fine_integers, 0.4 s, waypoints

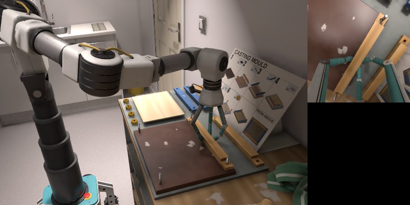R 606 -403 900, 0 2 -100, 100 1 0, 31, tips 0 -28 199, 16 11 199, -15 11 198. Base. Camera 236 -1099 1459, 21 86 -47, 96 -27 -6
60603,-40275,89973,-22015,-22259,-207,3078,0,-2774,19931,1634,1085,19856,-1451,1069,19846,0,0,0

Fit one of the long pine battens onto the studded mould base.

60602,-40300,89697,-22058,-22301,-129,1564,0,-1831,19686,1604,522,19763,-1181,470,19678,-2,-10,0
